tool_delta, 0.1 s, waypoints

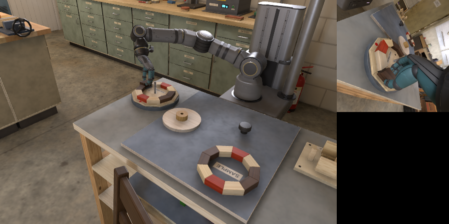R -92 486 997, -16 98 -13, 56 -1 -83, 23, tips 13 22 104, 18 57 105, 3 58 105. Base. Camera 535, 1 55 84, 100 -1 0

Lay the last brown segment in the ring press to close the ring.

R499508500500500500485t502518495i499488497m500494498 B501500500
